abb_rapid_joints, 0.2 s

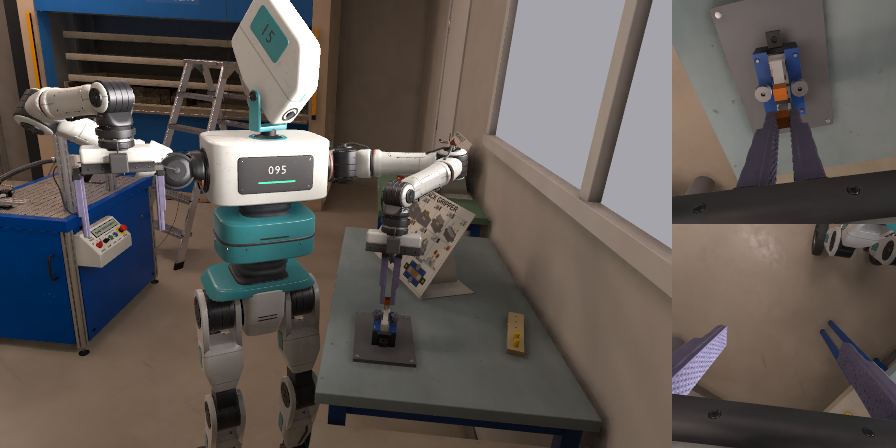R joints 17 117 11 121 -52 99 -147, 284 -370 326, 0 0 -100, 0 100 0, 128. L joints 100 56 -102 123 -93 75 -146, 415 199 125, 15 -10 -98, 55 84 0, 13. Torso joints 406. Base. Camera 1279 -382 678, -84 42 -33, 42 90 6
T_ROB_R: MoveAbsJ [16.7,117.0,11.2,120.8,-52.4,99.2,-147.4], vmax, fine, tool0;
T_ROB_R: g_MoveTo 128.0;
T_ROB_L: MoveAbsJ [100.5,56.2,-102.3,122.7,-92.6,75.3,-146.3], vmax, fine, tool0;
T_ROB_L: g_MoveTo 13.5;
Set_torso [405.9];
Set_base [0.0,0.0,0.0];

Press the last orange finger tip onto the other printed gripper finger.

T_ROB_R: MoveAbsJ [16.6,117.1,11.2,120.8,-52.3,99.2,-147.4], vmax, fine, tool0;
T_ROB_L: MoveAbsJ [99.8,56.2,-102.6,122.7,-93.5,74.7,-146.2], vmax, fine, tool0;
T_ROB_L: g_MoveTo 0.1;
